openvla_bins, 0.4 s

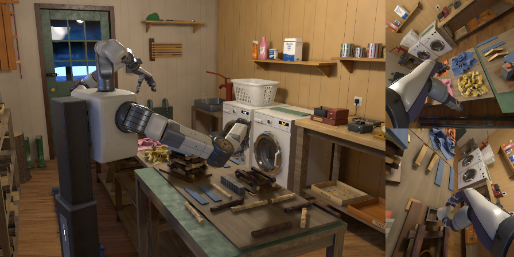R 254 150 1817, 21 94 25, -11 -23 97, 32, tips 15 23 124, 24 69 125, 6 70 125, -10 41 57, -21 40 52. L -268 -219 2004, 0 97 23, -77 15 -62, 96, tips 15 12 123, 21 -106 124, 4 -106 125, -13 -107 122, -28 -104 102. Base. Camera 685, 0 -97 -23

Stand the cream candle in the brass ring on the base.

156 146 68 126 85 118 44 127 127 129 128 129 128 128 129 128 127 129 128 128 129 127 128 128 128 128 128 128 255 128 128 128 128 128 128 128 128 128 128 128 128 128 128 128 128 128 128
